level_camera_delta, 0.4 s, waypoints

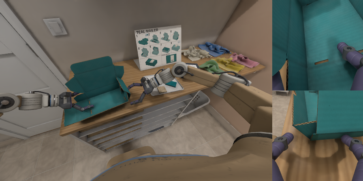R -35 436 336, -85 50 -19, -27 -10 96, 87, tips 0 -52 146, 0 51 146. L -277 450 319, 73 54 43, 30 32 -90, 72, tips 0 44 146, 0 -45 147. Base. Camera 481, 0 76 65, 100 0 0

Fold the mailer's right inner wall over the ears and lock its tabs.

R476494511502507502501t500499500i500500500 L499512497502501503485t500496500i500528495 B500501500
